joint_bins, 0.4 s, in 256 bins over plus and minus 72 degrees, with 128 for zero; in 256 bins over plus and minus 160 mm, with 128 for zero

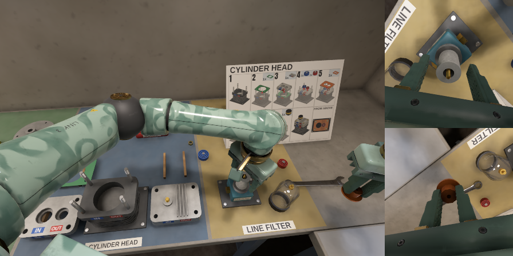R joints 120 50 -129 114 -105 78 -147, 422 -260 182, 0 0 -100, -4 100 0, 22. L joints 74 7 -88 87 104 -108 79, 421 -26 91, -1 0 -100, 57 82 0, 60. Torso joints 387. Base. Head 19 47. Camera 125 26 584, 65 22 -73, 33 -95 0

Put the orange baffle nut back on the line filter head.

127 125 129 128 128 127 126 0 144 134 130 140 148 120 151 140 128 128 128 128 128 128
